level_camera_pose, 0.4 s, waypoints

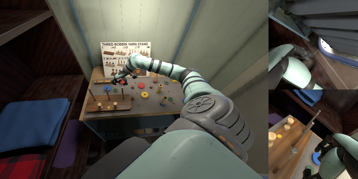R -79 466 412, 0 99 -12, -100 0 2, 28, tips 13 11 90, 13 67 92, 5 36 62. L -211 968 -209, 4 96 -28, 13 -28 -95, 81, tips 13 10 103, 18 -89 104, 3 -90 105. Base. Head -36 48. Camera 1434, 3 77 63, 100 -4 0
R480616353500599488400500502028t500500500i500500500m500500500 L447742198504596472513472405081t500500500i500500500m500500500 B500500500 E500500

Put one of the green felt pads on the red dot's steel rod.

R476628363490597478409500542029
